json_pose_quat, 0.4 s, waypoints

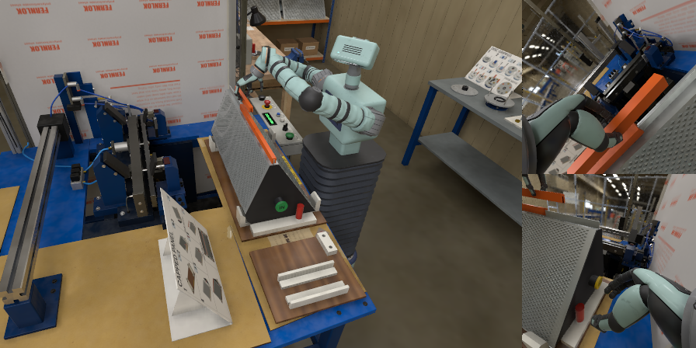R 319 -427 1153, 0 58 -82, 100 0 0, 40, tips 12 13 104, 17 65 105, 4 66 105. L 498 -78 1295, 0 1 -100, -100 1 0, 11, tips 13 -27 104, 18 -51 105, 3 -51 105. Base. Camera 905 1265 1984, -28 -73 -62, -95 32 5
{"right": {"position": [0.319, -0.427, 1.153], "rotation": [0.213, -0.675, -0.673, -0.214], "gripper": 0.040, "thumb": [0.012, 0.013, 0.104], "index": [0.017, 0.065, 0.105], "middle": [0.004, 0.066, 0.105]}, "left": {"position": [0.498, -0.078, 1.295], "rotation": [0.004, -0.704, 0.710, 0.003], "gripper": 0.011, "thumb": [0.013, -0.027, 0.104], "index": [0.018, -0.051, 0.105], "middle": [0.003, -0.051, 0.105]}, "base": [0.000, 0.000, 0.000]}

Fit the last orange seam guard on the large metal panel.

{"right": {"position": [0.319, -0.423, 1.155], "rotation": [0.212, -0.676, -0.673, -0.212], "thumb": [0.013, 0.013, 0.104], "index": [0.017, 0.066, 0.105], "middle": [0.004, 0.065, 0.105]}, "left": {"position": [0.498, -0.074, 1.295], "rotation": [0.002, -0.704, 0.710, 0.001], "gripper": 0.000, "thumb": [0.015, -0.040, 0.100], "index": [0.017, -0.042, 0.102], "middle": [0.004, -0.047, 0.103]}, "base": [-0.001, -0.069, -0.001]}
